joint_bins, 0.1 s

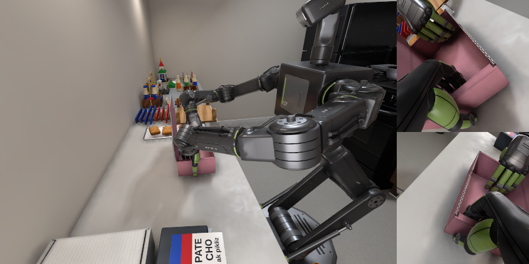R joints 61 37 -58 86 100 -83 -43, 453 -119 872, -21 0 -98, 2 100 -1, 4, tips 15 34 124, 21 53 125, 4 54 126, -13 55 121, -28 55 110. L joints 89 34 -103 81 125 -54 -63, 502 81 858, 1 -1 -100, 8 100 -1, 53, tips 15 -13 124, 21 -79 125, 4 -83 125, -13 -81 121, -28 -83 109. Torso joints 375. Base. Camera 518 688 1312, -6 -90 -44, -99 9 -5

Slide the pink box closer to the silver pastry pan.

128 128 128 128 128 128 128 0 128 128 128 128 128 128 128 128 128 128 128 128 128 128 128 128 128 128 128 128 128 128 144 128 128 128 128 127 128 128 129 128 128 128 128 128 128 128 128 128 128 128
